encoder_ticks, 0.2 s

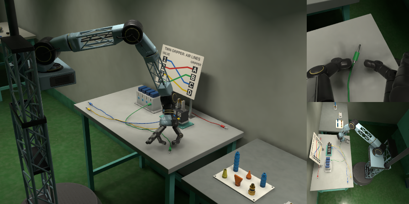R joints 34 72 5 86 117 -41 43, 581 -476 32, -28 -44 -85, -93 35 13, 32, tips 0 -29 157, 30 125 157, 0 26 160, -30 124 157. Torso joints 751. Base. Camera -448 -1943 1116, 48 77 -41, 85 -53 0
2434,2873,2101,3030,3377,1579,2533,32,0,-29,157,30,125,157,0,26,160,-30,124,157,751,0,0,2048

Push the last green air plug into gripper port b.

2434,2873,2101,3030,3377,1580,2532,31,0,-27,157,30,124,157,0,26,160,-30,124,158,751,0,0,2048
